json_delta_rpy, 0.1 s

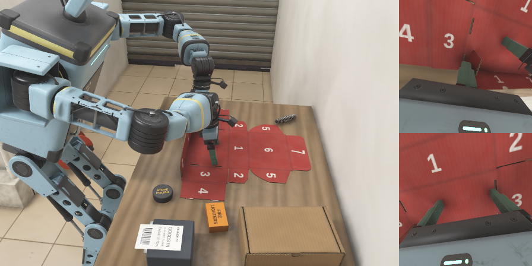R 549 -46 16, 18 0 -98, -2 -100 0, 109. L 486 122 53, 1 -22 -98, -2 -98 22, 0. Base. Camera 560 -1042 799, -6 82 -58, 100 7 1

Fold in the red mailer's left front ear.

{"right": {"position": {"x": 0.0, "y": 0.0, "z": 0.5}, "grip": 1.00}, "left": {"position": {"x": -7.2, "y": -12.2, "z": -5.2}, "rotation": {"roll": -1.8, "pitch": -0.1, "yaw": 0.0}}}
